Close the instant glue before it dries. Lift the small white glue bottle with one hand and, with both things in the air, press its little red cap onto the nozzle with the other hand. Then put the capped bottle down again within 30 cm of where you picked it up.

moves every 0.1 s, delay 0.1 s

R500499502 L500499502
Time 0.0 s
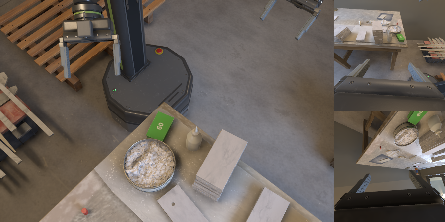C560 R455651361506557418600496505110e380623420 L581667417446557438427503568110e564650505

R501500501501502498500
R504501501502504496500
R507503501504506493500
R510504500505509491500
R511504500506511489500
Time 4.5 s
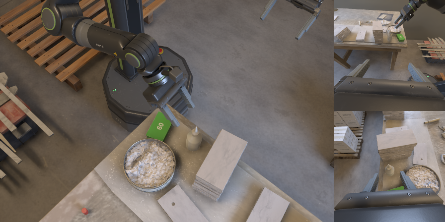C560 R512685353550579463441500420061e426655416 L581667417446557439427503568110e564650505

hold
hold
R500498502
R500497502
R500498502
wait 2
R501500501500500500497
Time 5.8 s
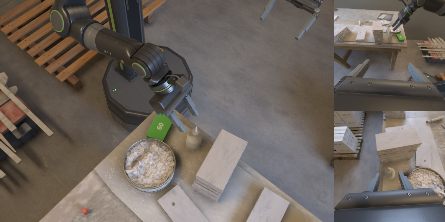C560 R517692350550578463441500419049e431657416 L581667417446557439427503568110e564650505

R510514494
R508511496
R506508497
R503504499
hold
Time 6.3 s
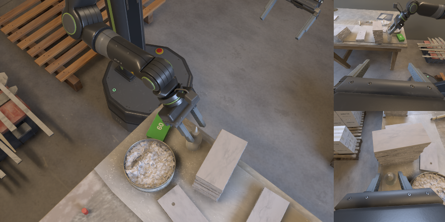C560 R522699346550578463441500419049e439658416 L581667417446557439427503568110e564650505

hold
R500498501500500500460
R500499501500500500460
R500499501500500500460
hold
R499498502499500500467
hold
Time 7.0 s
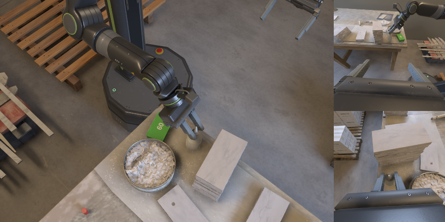C560 R522699346550578463441500419021e439658416 L581667417446557439427503568110e564650505

R500499502500500500500
R500499501
hold
hold
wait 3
R500488502
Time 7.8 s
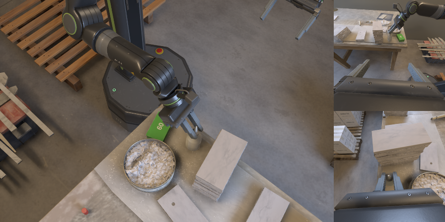C560 R522699346550578463441500419019e439658416 L581667417446557439427503568110e564650505

R501476502
R505466506
R511462513500498500500
R521468524500492500500
R530479534500486500500
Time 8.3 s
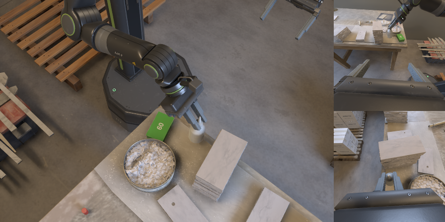C560 R524686349551578464442500419019e439657414 L581667417446557439427503568110e564650505

R535488539500484500500
R536494541500485500500 L499500501500500500494
R536496542500486500500 L496505497499499501500
R536496542500485499500 L492511493499499501484
R535497541500485500500 L489517489500498502500
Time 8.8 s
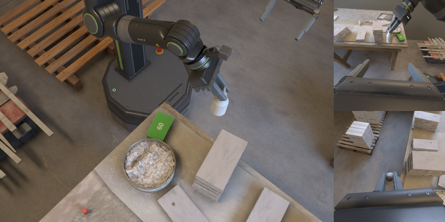C560 R542680369558578478465500406019e454661422 L581668416446557438426503567110e563651505

R534497541500486500500 L486520485500497502489
R532496538500487500500 L485521484499498502500
R528497533500488500500 L486519486499498502496
R521497525500491500500 L490514490499498501500
R513498517500494500500 L493509494500499501500
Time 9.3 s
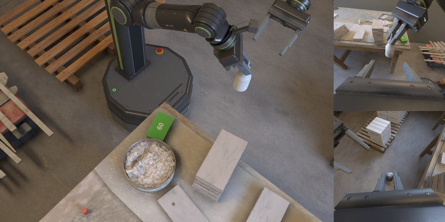C560 R560679390562578494491500400019e472662435 L574679408446554436424500565081e557651501

R506499509 L496504497
R501499503 L498500500500499500500
L499499501
hold
hold
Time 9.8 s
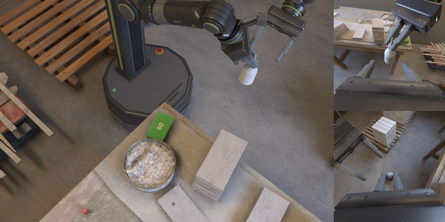C560 R564679395562578497496500400019e475661438 L572682406446553435423500563081e556651500

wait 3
R499499500 L499498502
hold
R499499501
hold
hold
L495503496499500500496
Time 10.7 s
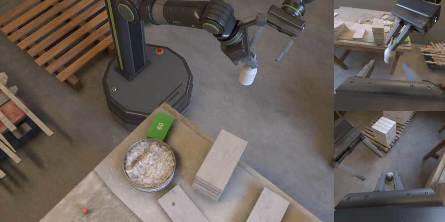C560 R564679394562578497496500400019e475661437 L572682406446553435423500563081e556651500

L489508490499500500490
L484512484
L482515481499500500485
L482516481
L484514483
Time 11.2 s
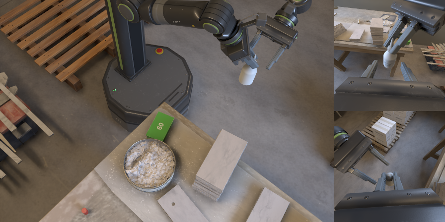C560 R564679394562578497496500400019e475661437 L566687399446552434423500563066e553649495

L487511487
L490507491499500499500
L492505493
L493504495500500500500
L496502498
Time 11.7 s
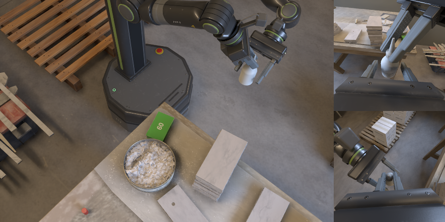C560 R564679394562578497496500400019e475662437 L560694392446552433423501564066e552645489

hold
hold
L499499502500500500474
L499499502
hold
hold
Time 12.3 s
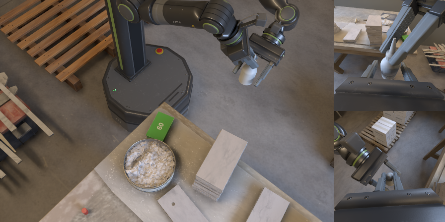C560 R564679394562578497496500400019e475662437 L559695391446552434423501564066e553644488

hold
hold
hold
hold
R499499501500500500522
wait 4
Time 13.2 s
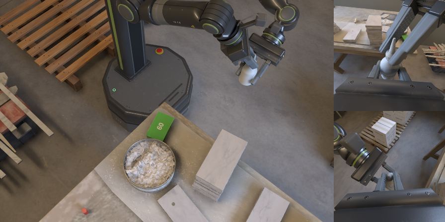C560 R564679394562578497496500400021e475662437 L559695391446552434423501564043e552644488

hold
hold
hold
R496495502
R489487502
R480480499500501500500
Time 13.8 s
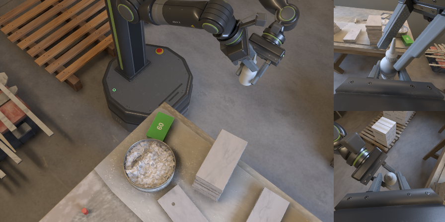C560 R563678394562578497496500400041e475662437 L559695391446552434423501564043e553644488

R470476495500502500500 L499498502
R463481488500506500500
R460492479501513500500
R459502472501517500500
R458507468500518500500
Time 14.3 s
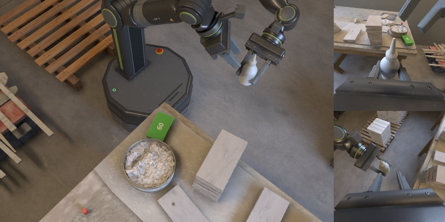C560 R547669388561579491485500401041e462663430 L559694391446552434423501564043e553644488

R457510467499518500500
R457510468499518500500
R457510468500519500500
R457510467500519500500
R457510467499518500500
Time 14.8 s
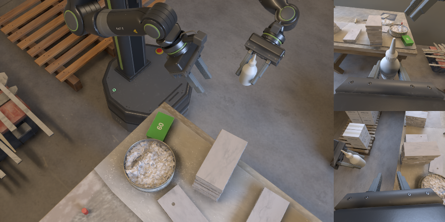C560 R523675369554579471452500412041e436660422 L559694391446552434423501564043e553644488

R456510468499518500500
R456509469500519500500
R456509468500519500500
R456510468499518500500
R456510469499518500500
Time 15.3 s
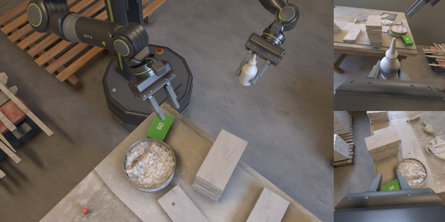C560 R499680350541578453424501434041e416651415 L559694391446552434423501564043e553644488

R455509469500518501500
R455509468500519501500
R455509469500519500500
R456509470500518500500
R456509470499518500500
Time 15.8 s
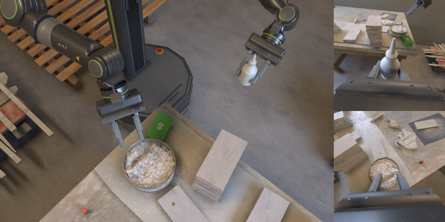C560 R475687332522579442406500465041e405641409 L559695391446552434423501564043e553644488

R455509470499519500500
R456511471500519501500
R460513472500518501500
R468519476500514500507
R478526481499509500500
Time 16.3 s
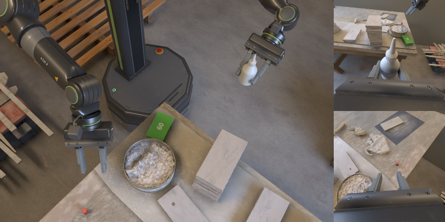C560 R451693314501579438400500499041e404636404 L559694391446552434423501564043e553644488

R487528487499504500510
R495523493
R499514498
R500505501500500501500
hold
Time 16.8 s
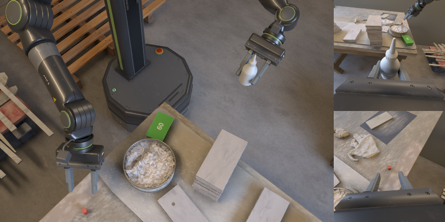C560 R444706307496578438400501507051e412641402 L559695391446552434423501564043e553644488

R501498502
hold
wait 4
R501498502
hold
R500498502
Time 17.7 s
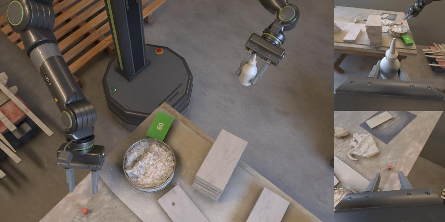C560 R444706307495578438400500507051e413641402 L559695391446552434423501564043e553644488

hold
hold
R499506496500500500496
R498513490500500500490
R498519485
R498521482500500500488
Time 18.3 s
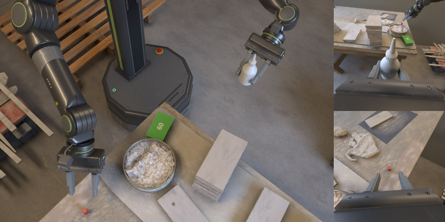C560 R444709304495579438400500507051e416642401 L559694391446552434423501564043e553644488

R499518485
R499514490
R498510493499500500500
R499507495
R500503499
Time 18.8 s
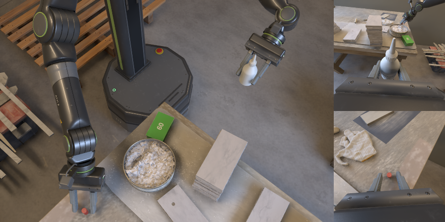C560 R443720296496578438400500507039e431641393 L559695391446552434423501564043e553644488

R500499501
hold
R500497502500500500461
hold
hold
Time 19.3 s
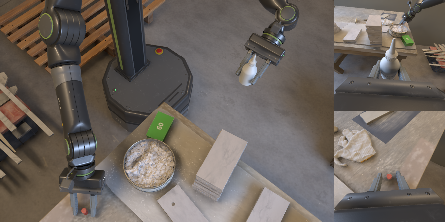C560 R443721295496578438400500507039e434640392 L559695391446552434423501564043e553644488

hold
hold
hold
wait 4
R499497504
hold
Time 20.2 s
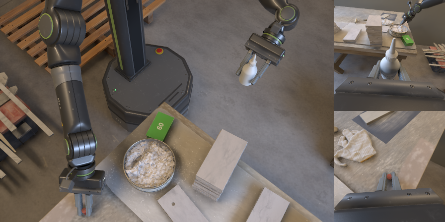C560 R443721295496578438400500507013e434640392 L559695391446552434423501564043e553644488

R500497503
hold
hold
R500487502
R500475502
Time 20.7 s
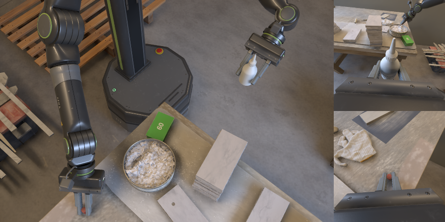C560 R443720295496579438400500507013e433641392 L559695391446552434423501564043e553644488

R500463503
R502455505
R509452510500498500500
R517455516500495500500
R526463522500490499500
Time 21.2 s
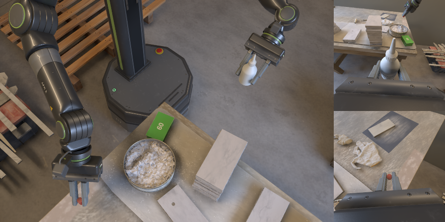C560 R446698298497578438400500505014e417637396 L559694391446552434423501564043e553644488

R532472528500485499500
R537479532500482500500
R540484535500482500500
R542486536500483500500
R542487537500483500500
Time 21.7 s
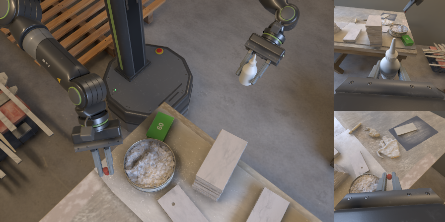C560 R465686314514578439403500477014e406635400 L559695391446552434423501564043e553644488

R542487537500483500500
R541486536501483499500
R541486536501482499500
R541486537500482500500
R541486537500483500500
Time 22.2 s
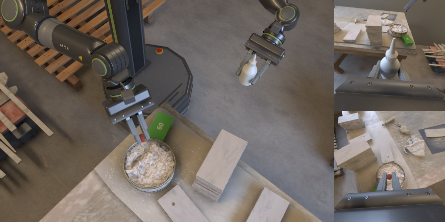C560 R487679334533579448416500446013e408640405 L559694391446552434423501564043e553644488

R541486537500483500500
R541486538500483500500
R540486538500483500500
R540487537500483500500
R540486538501483500500
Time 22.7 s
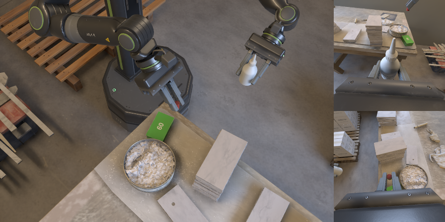C560 R509671354548578461437499422013e421650410 L559695391446552434423501564043e553644488

R540486538501483500500
R539486538500484500500
R539486538500484500500
R539486538500483500500
R538486538500483500500
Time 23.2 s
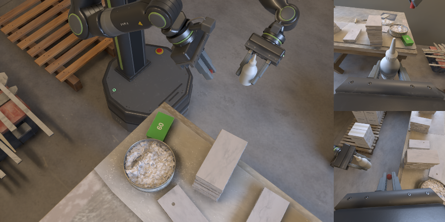C560 R531664375558579478465500406013e443659417 L559695391446552434423501564043e553644488

R538487538500483500500
R538488536500483500500
R537490533500485500500
R535496523501490500500
R532504512
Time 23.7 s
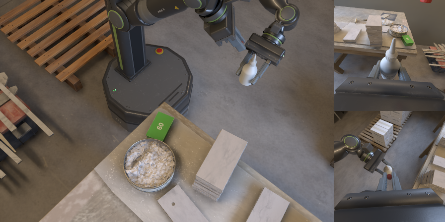C560 R552658394562579496494500400013e469661428 L559695391446552434423501564043e553644488

R525508504500499499500
R518508501
R511506500
R505505500
R501503501
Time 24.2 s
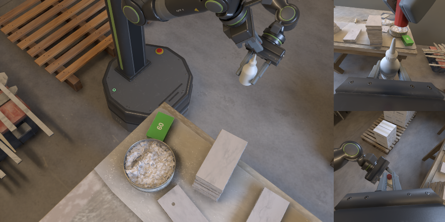C560 R563663395562579498496500400013e479659433 L559695391446552434423501564043e552644488

hold
hold
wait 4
R499500500
hold
hold
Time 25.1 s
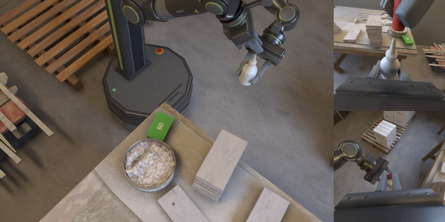C560 R563664395562578498496500400013e479659433 L559695391446552434423501564043e553644488

R500500501
hold
L499498502500500500490
R500503501
R500507500
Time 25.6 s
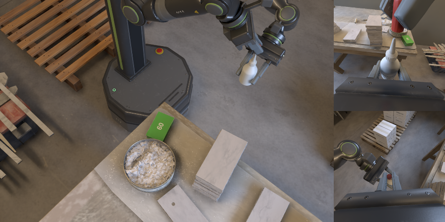C560 R564664395562578498496500400013e479659433 L559694391446552434423501564043e552644488

R500510500
R500511501
R500512502
R500512501
R499510501
